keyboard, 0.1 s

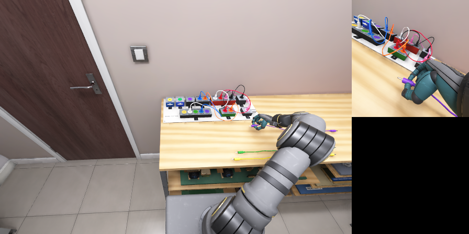R 423 600 494, -40 92 1, -4 -2 100, 2, tips 15 26 90, 16 45 92, 6 37 54. Base. Camera 645, 0 73 68, 100 0 0

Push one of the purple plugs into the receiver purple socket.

> a9 r12 w5 i1 q1 l5 x2 thumb 0 1 -1 index 0 -1 -1
